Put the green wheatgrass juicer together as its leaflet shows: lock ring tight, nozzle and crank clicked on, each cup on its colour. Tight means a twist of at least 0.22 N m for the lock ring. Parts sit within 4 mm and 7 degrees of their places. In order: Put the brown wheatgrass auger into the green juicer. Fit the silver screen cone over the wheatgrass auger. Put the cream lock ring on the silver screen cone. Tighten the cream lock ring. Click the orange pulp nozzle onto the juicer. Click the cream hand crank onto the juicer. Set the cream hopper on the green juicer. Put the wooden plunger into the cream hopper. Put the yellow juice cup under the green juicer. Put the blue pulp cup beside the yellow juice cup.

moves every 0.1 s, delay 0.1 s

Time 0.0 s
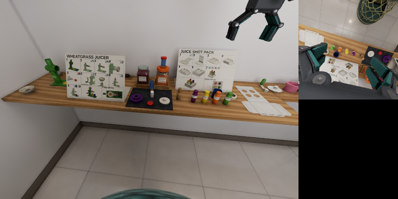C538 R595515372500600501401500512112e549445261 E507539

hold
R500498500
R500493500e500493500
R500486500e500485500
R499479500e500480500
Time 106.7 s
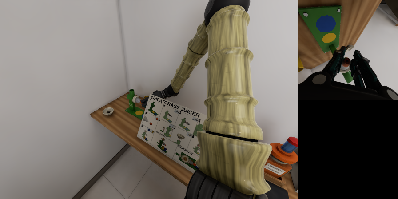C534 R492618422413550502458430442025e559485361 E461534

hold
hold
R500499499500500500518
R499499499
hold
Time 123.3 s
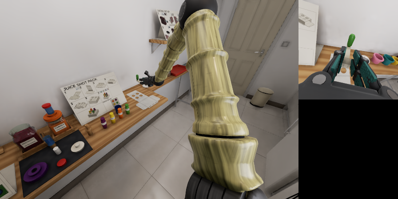C534 R486599482446537576581499558023e539485364 E461534

R500471456
R500470456
R501470456
R501471456e501470458
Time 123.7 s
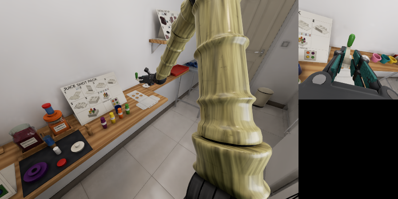C534 R487586462446537576581499558023e540470347 E461534

R501471456e482470453
R501471456e460471447
R499471456e449475443
R499470456e445480440
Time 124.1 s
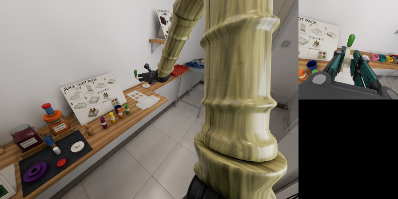C534 R488573443446537575581500559023e532457327 E461534

R501471457e445486439
R501474462e450492445
R500479468e457498453
R499485479e469501467
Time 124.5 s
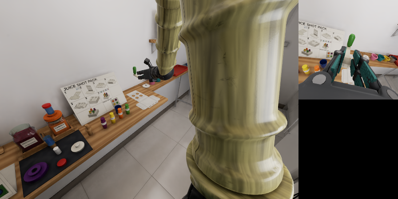C534 R488561425446537575581499559023e510450301 E461534

R500491488e481502480
R500496495e490501491
hold
hold
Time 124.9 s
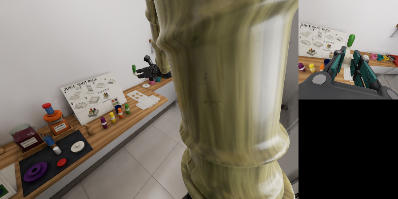C534 R488556418446537575581500559023e501451291 E461534

R499500499
hold
hold
R500500500
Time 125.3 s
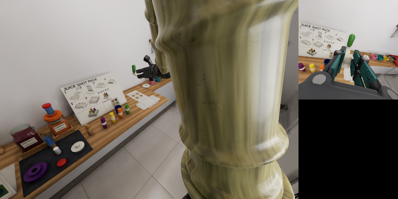C534 R488556418445537575581499559023e500451291 E461534

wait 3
B500500504
B500500516
R499500500 B500500532
R497500500 B500500546
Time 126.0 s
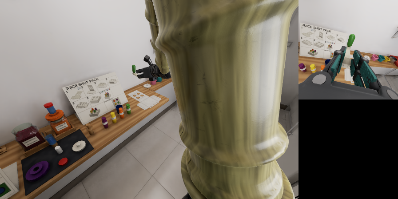C534 R488556418445537575581500559023e500451291 E461534

R496500499 B500500557
B500500564
B500500567
B500500564
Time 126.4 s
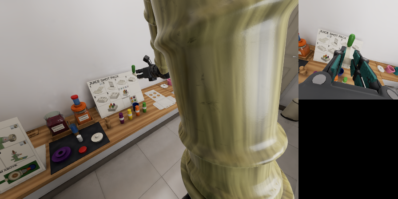C534 R488557418445537575581499559023e500451291 E461534

B500500557
B500500546
B500500531
R502499500 B500500514
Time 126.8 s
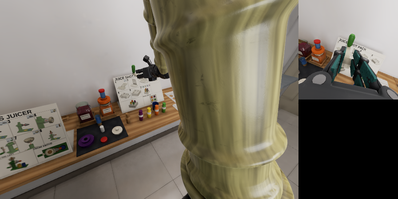C534 R488557418446537575581499559023e500451291 E461534

R503500500 B502500507
B505500510
B509500518
R497500500 B514500527
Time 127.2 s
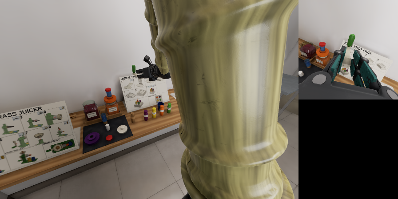C534 R488557418445537575581500559023e500451291 E461534

R497500500 B519501536
R498500500 B523501544
B526501549
B530502557
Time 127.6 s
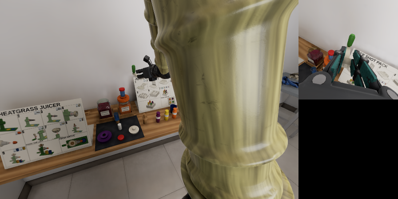C534 R488557418445537575581499559023e500451291 E461534

R498499500 B533502564
B535502568
B538503573
R499500499 B539503575
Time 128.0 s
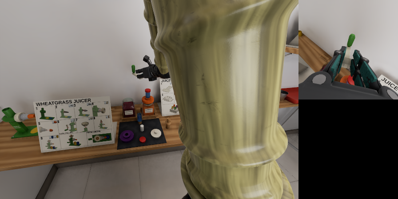C534 R487557418445537575581500559023e500451291 E461534

B540503577
B541503579
B542503580
B541503579
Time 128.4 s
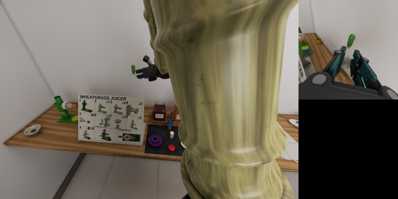C534 R487557418445537575581500559023e499451291 E461534

B540503578
B539503575
B537503572
B535503567
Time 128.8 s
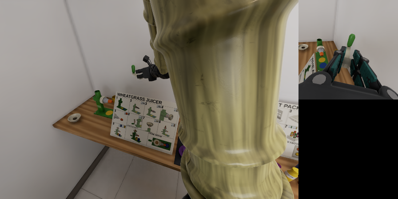C534 R487557418445537575581499559023e500451291 E461534

B532503561
B529502555
R501498498 B526502548
B522502542
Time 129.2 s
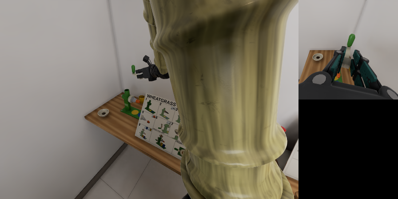C534 R487557418446537575581499559023e500451290 E461534

R502499499 B517501534
B513501525
B509501519
B504501510
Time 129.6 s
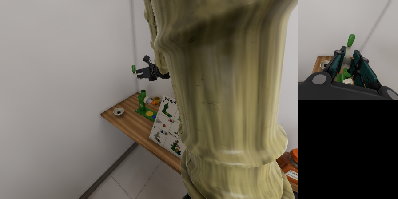C534 R488557418446537575581499559023e500451291 E461534

R501499499
hold
hold
hold
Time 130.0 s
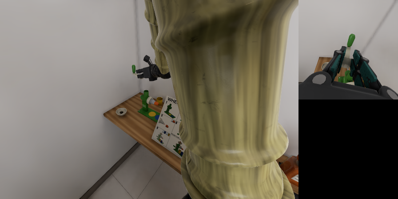C534 R488556418445537575581499559023e500451291 E461534

hold
hold
hold
R500500500
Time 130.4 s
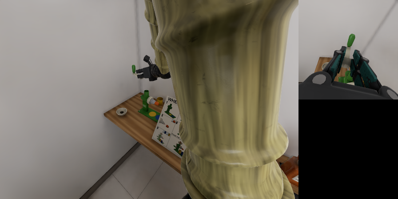C534 R488556418445537575581499559023e500451291 E461534

hold
B500500500
R499501500499500499500
R499503502498500498500
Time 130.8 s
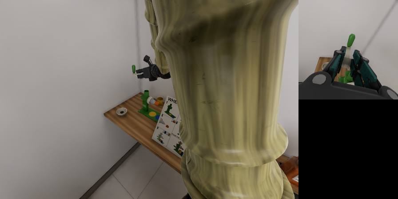C534 R488557418445537575581499559023e500451291 E461534

R497508506495499496500
R495513511492498493500
R494517515490498490500
R493520516488498488500e507502518
